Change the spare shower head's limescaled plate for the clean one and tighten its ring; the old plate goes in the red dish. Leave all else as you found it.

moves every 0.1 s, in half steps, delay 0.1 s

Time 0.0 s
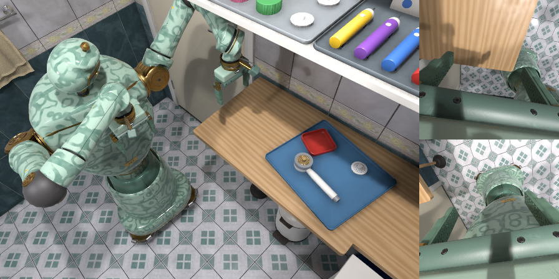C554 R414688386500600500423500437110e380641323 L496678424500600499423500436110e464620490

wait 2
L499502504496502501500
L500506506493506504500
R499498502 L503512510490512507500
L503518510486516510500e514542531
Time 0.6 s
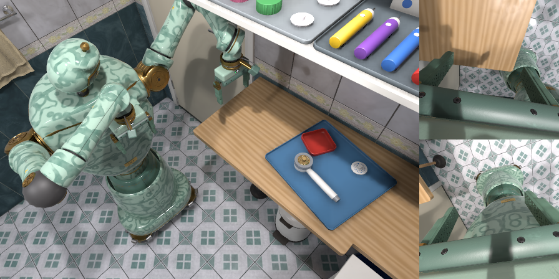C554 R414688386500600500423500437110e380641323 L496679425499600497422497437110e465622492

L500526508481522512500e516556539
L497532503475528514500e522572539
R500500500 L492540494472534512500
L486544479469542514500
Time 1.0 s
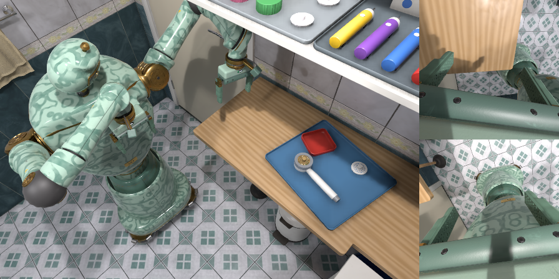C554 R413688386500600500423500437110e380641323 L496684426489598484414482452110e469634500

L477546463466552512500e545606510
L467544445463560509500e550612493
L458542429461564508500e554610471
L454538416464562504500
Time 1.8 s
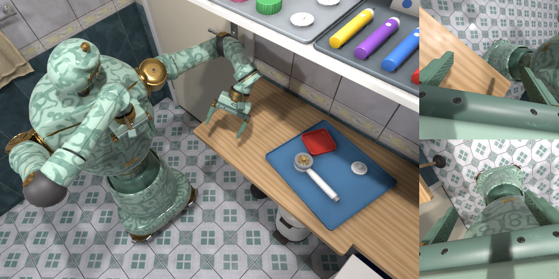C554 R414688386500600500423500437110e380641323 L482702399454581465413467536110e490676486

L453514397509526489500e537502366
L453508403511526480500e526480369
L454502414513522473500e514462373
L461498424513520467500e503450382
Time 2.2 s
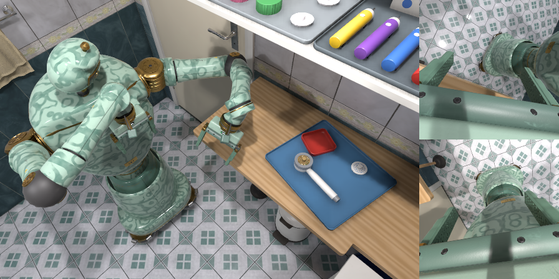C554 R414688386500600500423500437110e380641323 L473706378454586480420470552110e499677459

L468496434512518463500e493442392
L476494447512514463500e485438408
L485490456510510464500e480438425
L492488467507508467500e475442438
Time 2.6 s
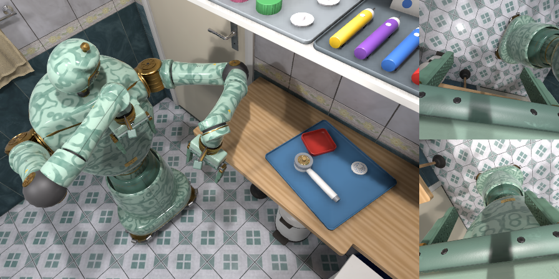C554 R414688386500600500423500437110e380641323 L466705363476597494422484561110e498666435

L496490474504506472500e478454454
L499490482504504478500e482464466
L500494487502502485500e487478479
hold
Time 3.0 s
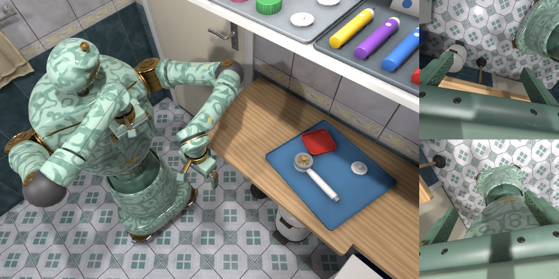C554 R414688386500600500423500437110e380641323 L465703357497600500423498564110e493655424

L498498501499500498500
hold
L500498500
hold
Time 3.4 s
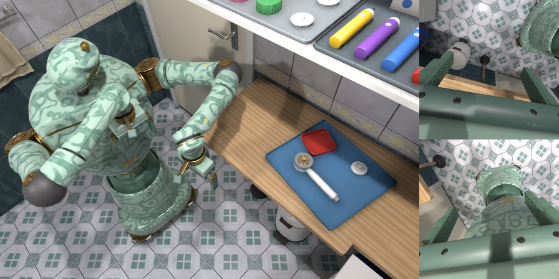C554 R414688386500600500423500437110e380641323 L465703356500600500423500564110e492654423

hold
hold
L499498502
hold
hold
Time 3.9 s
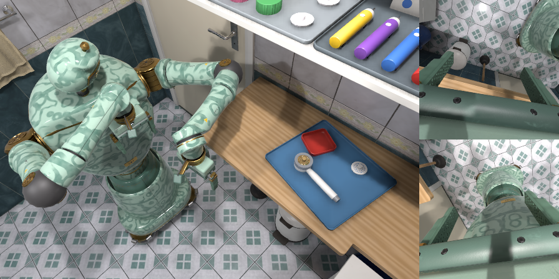C554 R414688386500600500423500437110e380641323 L465703356500600500423500564110e492654423

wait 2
B501499502
B502498504
B504497506
B505496508
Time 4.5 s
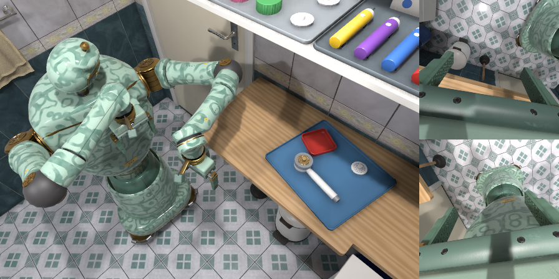C554 R414688386500600500423500436110e380641322 L465703357500600500423500564110e492654423

B506495511
B507495513
B509494515
B510492517
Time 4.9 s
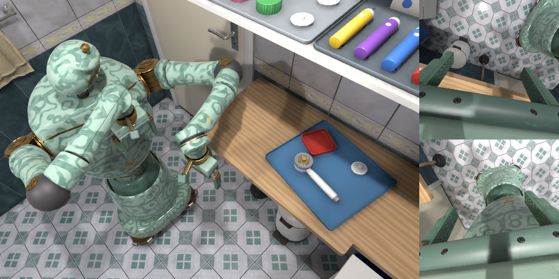C554 R415688384500600500425500434110e384641320 L467703357500600500421500562110e493654424

B511491520
B512491522
B514490523
B515489525
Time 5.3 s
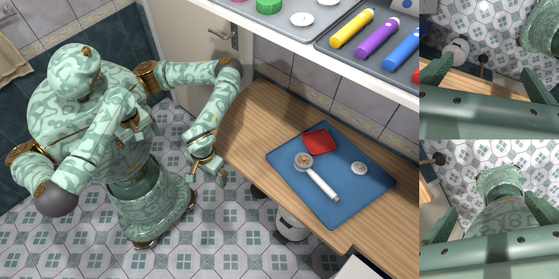C554 R418688382500600500429500430110e390641316 L472703357500600500418500557110e493654426

B516488527
B517488529
B518487531
B518486532
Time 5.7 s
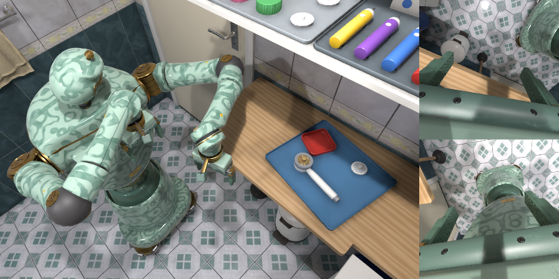C554 R423688378500600500435500424110e400641310 L478703358500600500414500550110e494654429

B519485533
B521485535
B522485537
B522484538
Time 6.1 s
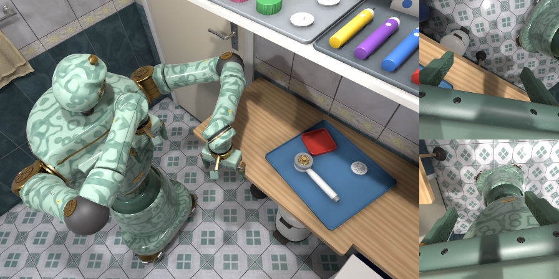C554 R428688375500600500443500418110e413641305 L485703360500600500409500541110e494654432

B523483539
B523483540
B524483541
B525482542
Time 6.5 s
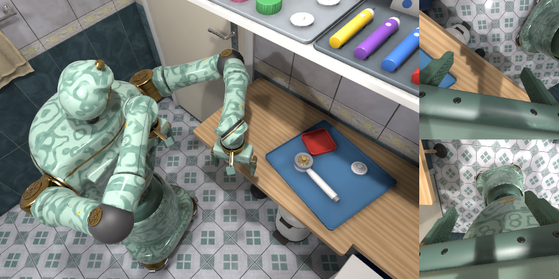C554 R435688371500600500452500412110e428641300 L494703363500600500405500531110e494654436

B525481543
B525481543
B526482544
B526482545
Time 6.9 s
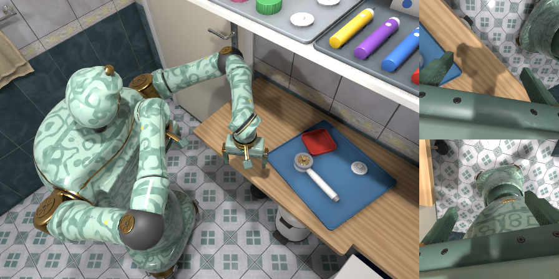C554 R444688368500600500464500407110e445641297 L503703368500600500402500518110e494654440

B526481545
B526480545
B527481545
B527481545
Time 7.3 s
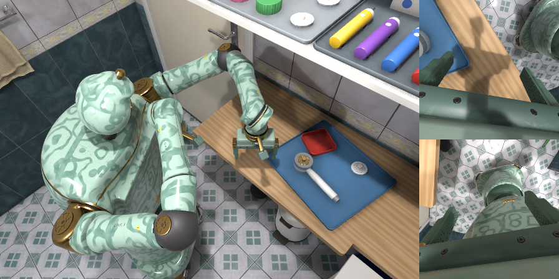C554 R453688367500600500477500403110e464641296 L511703374500600500400500505110e493654444

B527481545
B526481544
B526481544
B525481544
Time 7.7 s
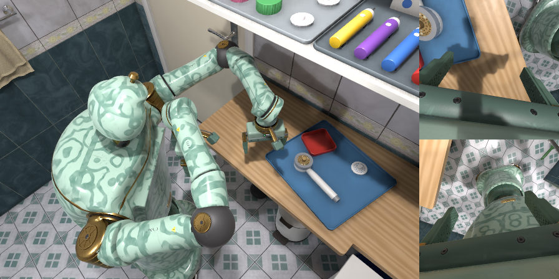C554 R462688366500600500490500401110e483641297 L519703381500600500400500492110e492654448

B525482544
B525482542
B525482541
B524483541
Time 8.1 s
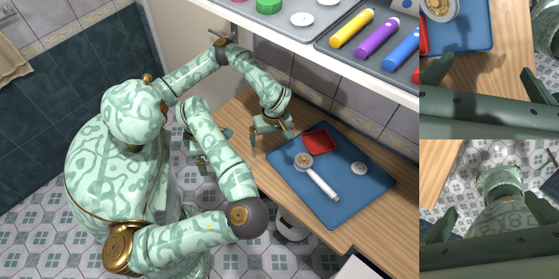C554 R471688367500600500503500400110e500641301 L525703389500600500402500479110e489654452

B523483540
B523483539
B522484538
B521485536
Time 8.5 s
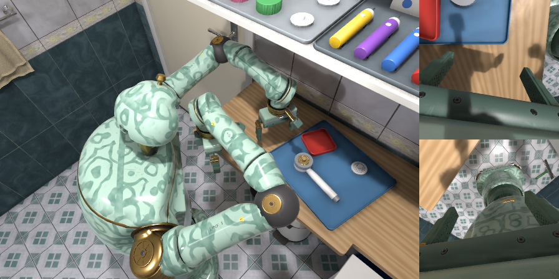C554 R479688368500600500515500401110e516641307 L530703397500600500405500467110e487654455

B520485535
B519486533
B519486532
B518487530
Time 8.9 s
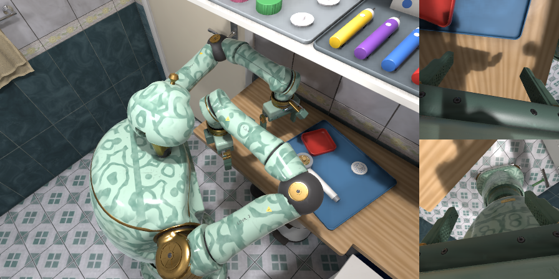C554 R486688370500600500525500403110e529641313 L534703404500600500409500458110e485654458

B517487529
B515488527
B514489525
B513490522
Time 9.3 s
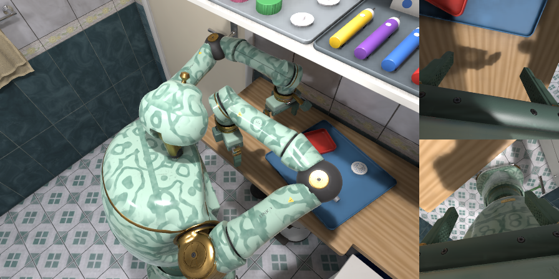C554 R491688373500600500533500406110e539641319 L536703411500600500413500450110e483654459

B512491520
B511492519
B510493517
B509494515
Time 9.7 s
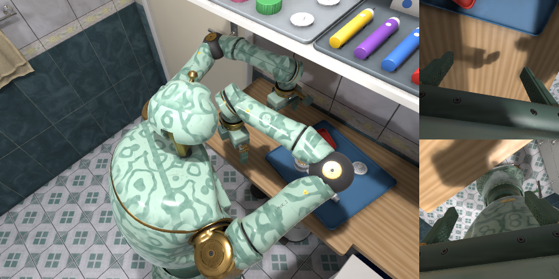C554 R495688375500600500539500408110e546641324 L538703415500600500417500445110e481654461

B507495512
B506495510
B505496508
B503497506
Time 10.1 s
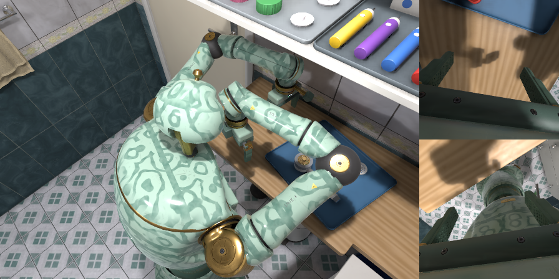C554 R497688376500600500542500409110e550641328 L538703418500600500419500442110e480654461

B502499504
hold
hold
hold
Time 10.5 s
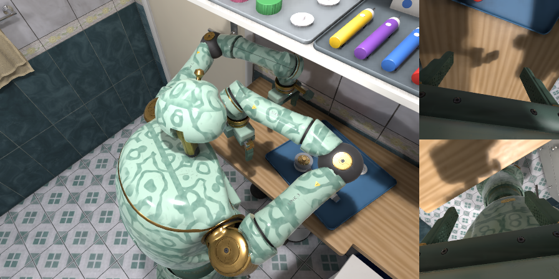C554 R498688377500600500544500410110e552641329 L538703419500600500420500441110e480654462

R503500497500500500460
R521506492501504502460
R543514483504510505460 L501500496500504500474
R567520474505518511460 L510502476500526500500
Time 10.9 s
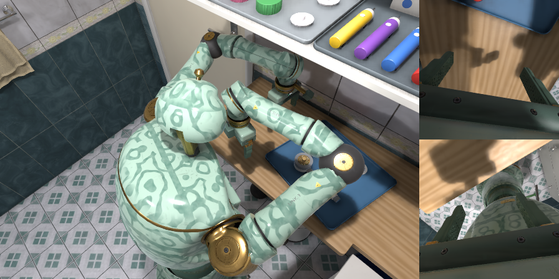C554 R500689376499600500543501410070e553641327 L538703420500600500420500441110e480654462

R583524469506524515460 L517504458500554500500
R588526468506530519465 L521504444500580500500
R586526468506534521500 L522506441500596500500
R584526467504536522500 L521506444500604500500
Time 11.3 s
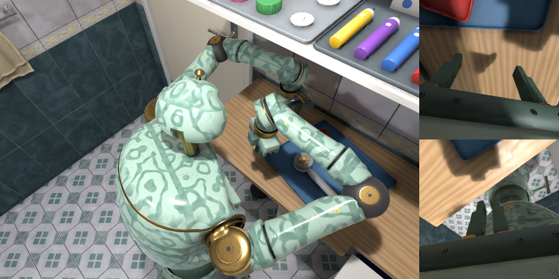C554 R516694370489599506526508404000e564651309 L542703412500600500404500473084e486657458

R586526468505536524500 L520506448500606500500
R586524468504538526500 L517506451500606500500
R586524468502538527500 L517508453499604498500e539548461
R587524470500536527500 L517508453499604498500e536552460
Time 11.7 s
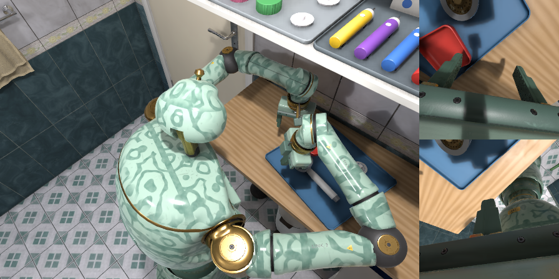C554 R535700363473595514498514401000e568663288 L546705401499600500412499548084e496664450

R585526471498534528500 L517512453500606500500
R585530471497532526500 L517514453500604500500e529534456
R585534469497530524500 L517518453500606500500e525526457
R579540470496526522500 L517524451499606498500e523526458
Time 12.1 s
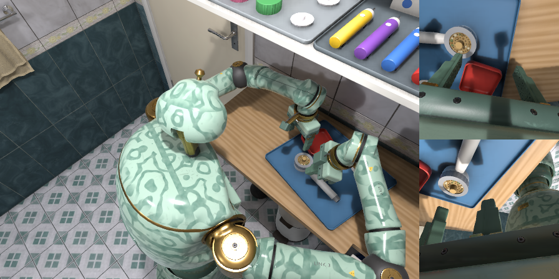C554 R553706357459589522470509405000e567671274 L550708391499600500471500596084e503674441

R572546475496522520500 L517530451500602500500e522532456
R555542482496516514500 L518532455500586500500e518536455
R538532487498508507500 L514532462500566500500e513528465
R517516493499504502500 L506520477499538498500e507514481
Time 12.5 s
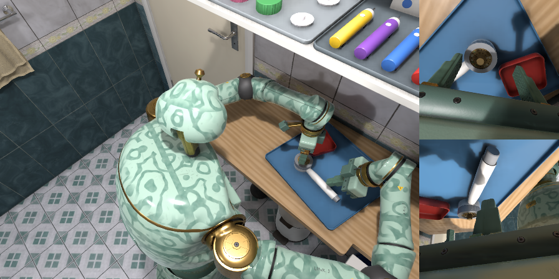C554 R569715351450582527454501411000e566676271 L554714381499600500541500591084e508680432

hold
L499498498
hold
R500498500
